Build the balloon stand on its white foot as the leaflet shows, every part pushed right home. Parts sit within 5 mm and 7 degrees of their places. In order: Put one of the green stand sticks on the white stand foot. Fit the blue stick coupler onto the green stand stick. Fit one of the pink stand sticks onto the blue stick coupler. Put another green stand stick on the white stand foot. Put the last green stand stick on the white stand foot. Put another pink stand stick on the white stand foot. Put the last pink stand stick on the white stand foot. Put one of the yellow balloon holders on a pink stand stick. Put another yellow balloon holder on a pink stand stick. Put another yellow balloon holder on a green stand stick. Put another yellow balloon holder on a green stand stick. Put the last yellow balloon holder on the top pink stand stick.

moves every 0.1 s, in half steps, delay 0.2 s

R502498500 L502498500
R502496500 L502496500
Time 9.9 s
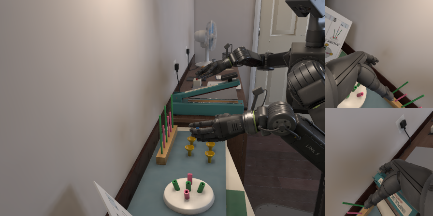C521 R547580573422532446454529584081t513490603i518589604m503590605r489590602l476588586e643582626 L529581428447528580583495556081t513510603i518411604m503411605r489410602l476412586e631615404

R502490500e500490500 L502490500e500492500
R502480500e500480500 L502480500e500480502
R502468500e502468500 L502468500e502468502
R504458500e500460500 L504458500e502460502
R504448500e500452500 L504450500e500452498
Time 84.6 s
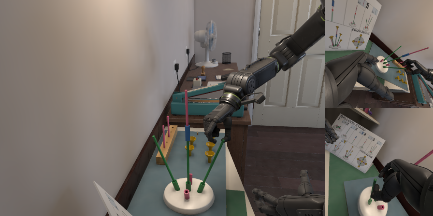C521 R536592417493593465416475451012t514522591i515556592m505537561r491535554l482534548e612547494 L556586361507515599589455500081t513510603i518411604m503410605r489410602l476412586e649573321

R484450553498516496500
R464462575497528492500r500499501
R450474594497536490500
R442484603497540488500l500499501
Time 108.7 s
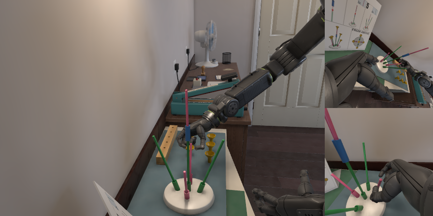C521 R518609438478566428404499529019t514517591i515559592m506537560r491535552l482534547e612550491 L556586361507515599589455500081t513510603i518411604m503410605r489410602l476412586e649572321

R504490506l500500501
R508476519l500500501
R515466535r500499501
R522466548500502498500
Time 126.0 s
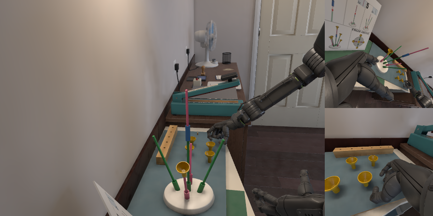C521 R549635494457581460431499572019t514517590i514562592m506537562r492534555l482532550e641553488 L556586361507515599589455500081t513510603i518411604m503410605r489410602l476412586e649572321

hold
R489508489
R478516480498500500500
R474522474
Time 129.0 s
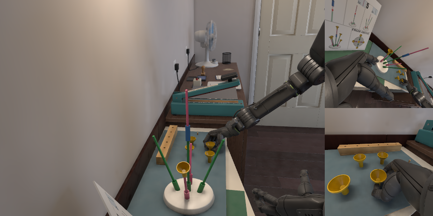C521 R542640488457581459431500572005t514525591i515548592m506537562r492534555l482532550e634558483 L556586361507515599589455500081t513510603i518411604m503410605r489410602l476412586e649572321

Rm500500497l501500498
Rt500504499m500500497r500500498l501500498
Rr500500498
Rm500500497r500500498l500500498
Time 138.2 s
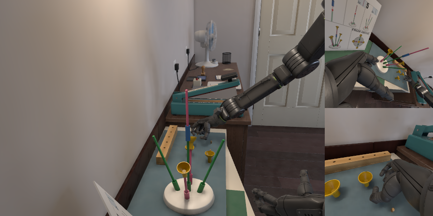C521 R532635507453581465440500580020t514517590i514562592m505537562r492534555l482533550e623553489 L556586361507515599589455500081t513510603i518411604m503410605r489410602l476412586e649572321

R489508489
R478516480
R472520476
R474520478
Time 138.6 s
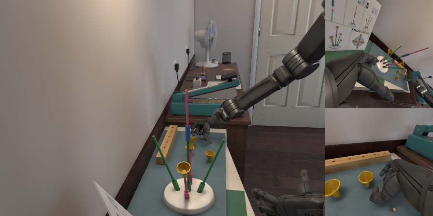C521 R531636506452581465441500581020t514517590i514562592m505537562r492534555l482533550e622554488 L556586361507515599589455500081t513510603i518411604m503410605r489410602l476412586e649572321

R478518482
R485514485
R491508489
hold
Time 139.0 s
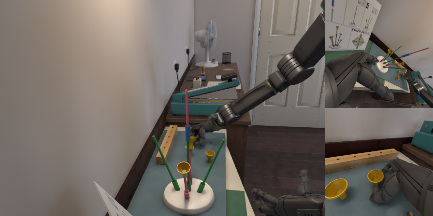C521 R526639502452581465441500581020t514517590i514562592m505537562r492534555l482533550e616557484 L556586361507515599589455500081t513510603i518411604m503410605r489410602l476412586e649572321

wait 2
Rt500503500i500497500
Rt500505500i500495500
hold
Ri500495500
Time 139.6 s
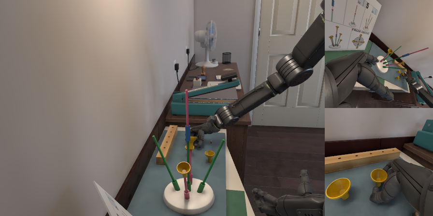C521 R525640501452581465441500581019t514518590i514561592m505537562r492534555l482533550e614558482 L556586361507515599589455500081t513510603i518411604m503410605r489410602l476412586e649572321

Ri500495500
Rt501501500i501495500
Rt501502500i501495500
Rt501503500i501495500
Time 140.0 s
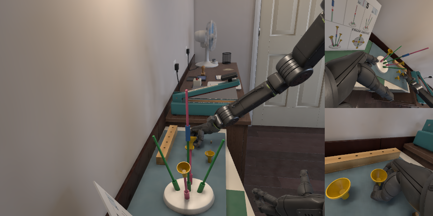C521 R525640501452581465441500581011t514522590i514555592m505537562r492534555l482533550e614558482 L556586361507515599589455500081t513510603i518411604m503410605r489410602l476412586e649572321

Rt500504500i500495500
Ri500495500
Rt499503500
Rt500501499i501498498
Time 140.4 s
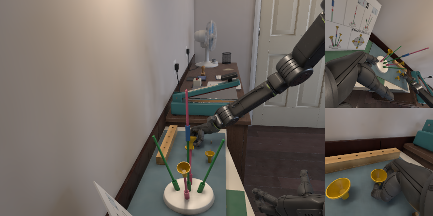C521 R525640501452581465441500581005t515525590i515549592m505537562r492534555l482533550e614558482 L556586361507515599589455500081t513510603i518411604m503410605r489410602l476412586e649572321

Rt500503498i501496497m500500497r500500498l501500498
R502498500
Rt501505498i501495498r500500497
Rm500500497l501500498
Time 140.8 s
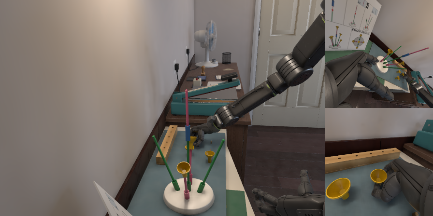C521 R525640501453581465441500581004t515526590i516548591m505537561r492534554l482533549e614558482 L556586361507515599589455500081t513510603i518411604m503410605r489410602l476412586e649572321

R502494498r500500498
R502480500m500500497r500500498l500500498
R502462500
R502454500i500496498m500500498r500500498l500500498
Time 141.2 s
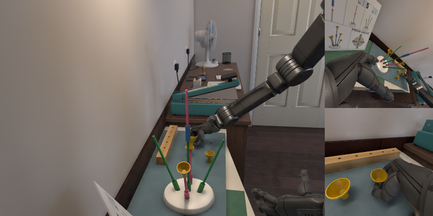C521 R525640501452581465441500581004t515526590i516548592m505537557r492534552l483533547e615558483 L556586361507515599589455500081t513510603i518411604m503410605r489410602l476412586e649572321

R502456496
R502470498
hold
R502496498500500500500
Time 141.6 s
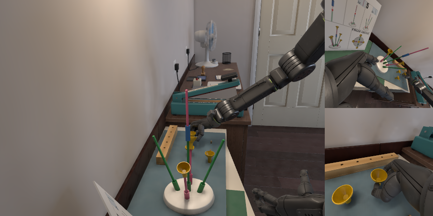C521 R525633501453581465441500581004t515526590i516548592m505537555r492533550l482533545e619555487 L556586361507515599589455500081t513510603i518411604m503410605r489410602l476412586e649572321

R502498498
hold
R500494496
R493484483500498500500
R483470465500496498500e494482519
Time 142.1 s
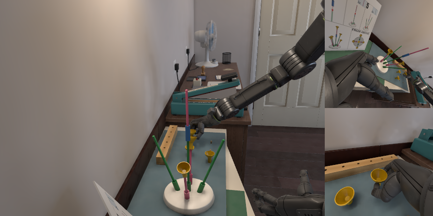C521 R525632501453581465441500581004t515526590i515548592m505537555r492533550l482533545e620554488 L556586361507515599589455500081t513510603i518411604m503410605r489410602l476412586e649572321

R471450446498492496500
R464432431498490494500
R459420421496486494500
R459412419496486494500
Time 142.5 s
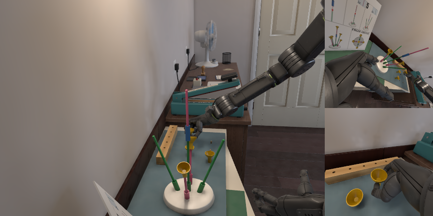C521 R521626495455581464439501579004t515526590i515548592m505537555r492533550l482533545e618550492 L556586361507515599589455500081t513510603i518411604m503410605r489410602l476412586e649572321

R457408419496484494500
R457408419495484492500
R457410417495482492500
R457410417495480490500
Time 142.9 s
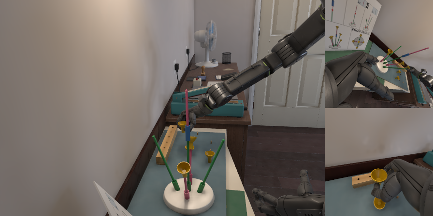C521 R513610480461582458433505574003t515526590i515548592m505537555r492533550l482533545e612542497 L556586361507515599589455500081t513510603i518411604m503410605r489410602l476412586e649572321

R455410417493480491500
R453412418493478491500
R453416414493476491500
R452422408493474491500
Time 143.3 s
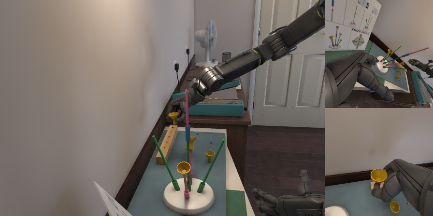C521 R505595465471583452425512566003t515526590i515548592m505537555r492533550l482533545e602537498 L556586361507515599589455500081t513510603i518411604m503410605r489410602l476412586e649572321

R452432402491472489500
R449446396491468487500
R451468394491466485500
R453492393491464485500
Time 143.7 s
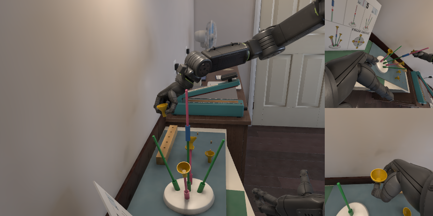C521 R497583451483582446418519554003t515526590i515548592m505537555r492533550l482533545e593537493 L556586361507515599589455500081t513510603i518411604m503410605r489410602l476412586e649572321

R464514409491468487500
R476528428493474491500
R494534456496484494500
R506534479
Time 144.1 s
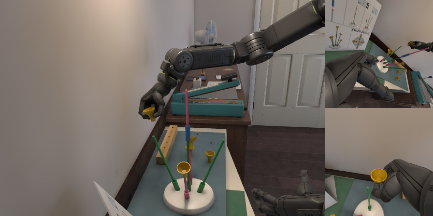C521 R489580432503579439411530534003t515526590i515548592m505537555r492533550l482533545e579538480 L556586361507515599589455500081t513510603i518411604m503410605r489410602l476412586e650572321

R510522495
R506510500
hold
hold
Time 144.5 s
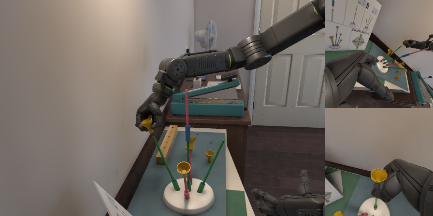C521 R488586426510578438409533527003t515526590i515548592m505537555r492533550l482533545e576541475 L556586361507515599589455500081t513510603i518411604m503410605r489410602l476412586e650572321

hold
R504502498
R506506498
R508510497
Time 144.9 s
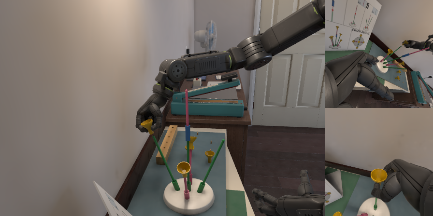C521 R488587426510578438409533527003t515526590i515548592m505537555r492533550l482533545e576541475 L556586361507515599589455500081t513510603i518411604m503410605r489410602l476412586e650572321

R508510497
R508512497
R508512497
R512514497500500502500e504500506
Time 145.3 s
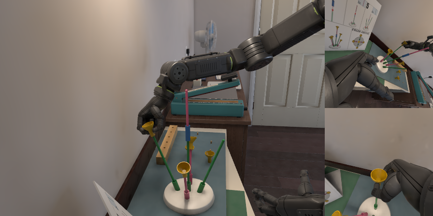C521 R489589426510578438409533527003t515526590i515548592m505537555r492533550l482533545e577541475 L556586361507515599589455500081t513510603i518411604m503410605r489410602l476412586e650572321

R514514497500500504500e507502507
R516512497502500506500
R518510495502500506500
R514506497
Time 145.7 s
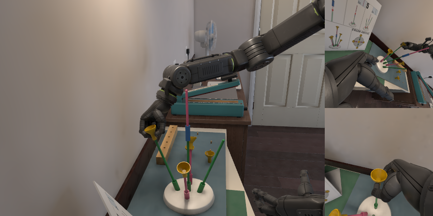C521 R491592426509578438409531527003t515526590i515548592m505537555r492533550l482533545e578542475 L556586361507515599589455500081t513510603i518411604m503410605r489410602l476412586e650572321

hold
hold
hold
hold
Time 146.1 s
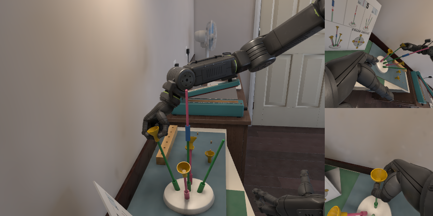C521 R492593425507579439408529527003t516526590i515548591m505537555r492533550l482533545e580543477 L556586361507515599589455500081t513510603i518411604m503410605r489410602l476412586e650572321

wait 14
Rt499504499m500501499r500501499l500501500
hold
hold
hold
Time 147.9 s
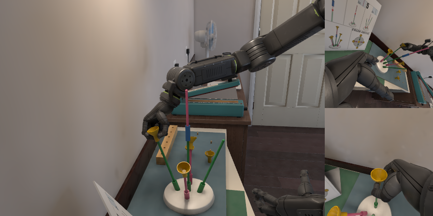C521 R492593425507579439408529527004t515526590i515548591m505537555r492534549l482533545e580543477 L556586361507515599589455500081t513510603i518411604m503410605r489410602l476412586e650572321

Rr500501499l500501499
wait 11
Rt499503499
Rt500501500i500499500
Rt500499500i500501500
hold
Rt500498500i500502500
Rt500497500i500503500
